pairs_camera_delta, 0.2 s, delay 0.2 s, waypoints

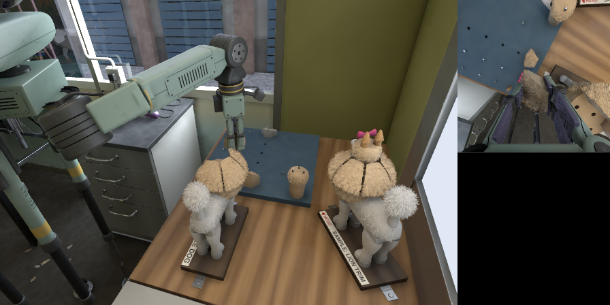R 17 -35 806, 7 81 58, 13 56 -82, 35. Base. Camera 631, -7 -82 -57

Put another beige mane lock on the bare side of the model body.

position x=-50 y=-2 z=-74 rotation rx=-1.4 ry=-17.8 rz=-11.9 grip=-4 | base forward=+1 left=+0 turn_left=+0.0
